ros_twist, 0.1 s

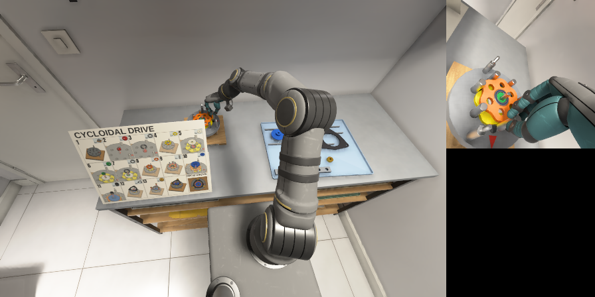R 567 139 135, 2 2 -100, 51 86 3, 3, tips 13 30 104, 20 44 105, 5 48 105. Base. Head -6 57. Camera 10 152 691, 55 -6 -83, -10 -99 0

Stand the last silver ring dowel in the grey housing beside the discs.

twist: {linear: {x: 0.002, y: 0.005, z: -0.026}, angular: {x: 0.00, y: 0.00, z: 0.00}}
gripper: {position: 0.000}
thumb: {thumb_x: 0.000, thumb_y: 0.000, thumb_z: 0.000}
index: {index_x: 0.000, index_y: 0.000, index_z: 0.000}
middle: {middle_x: 0.000, middle_y: 0.000, middle_z: 0.000}
cmd_vel: {linear: {x: 0.000, y: 0.000}, angular: {z: 0.00}}
head: {pan: 0.00, tilt: 0.00}
